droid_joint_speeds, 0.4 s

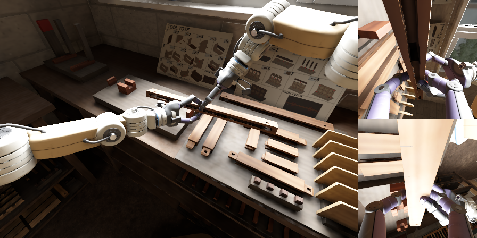R joints 108 19 -109 50 -69 48 -11, 519 -164 151, -4 53 -85, -77 53 37, 40, tips 0 -27 145, 0 29 146. L joints 75 10 -98 76 5 2 -97, 509 -147 146, 34 -93 -16, 18 -11 98, 19, tips 0 17 145, 0 -19 146. Torso joints 449. Base. Head -8 44. Camera 109 -12 501, 70 -10 -70, -14 -99 0

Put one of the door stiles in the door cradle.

[0.00, 0.00, 0.00, 0.00, 0.00, 0.00, 0.00, 0.55, 0.000, -0.035, 0.003, 0.000, 0.041, 0.006, 0.00, 0.00, 0.00, 0.00, 0.00, 0.00, 0.00, 0.97, 0.000, 0.000, 0.000, 0.000, 0.000, 0.000, 0.000, 0.000, 0.000, 0.000, 0.00, 0.00]
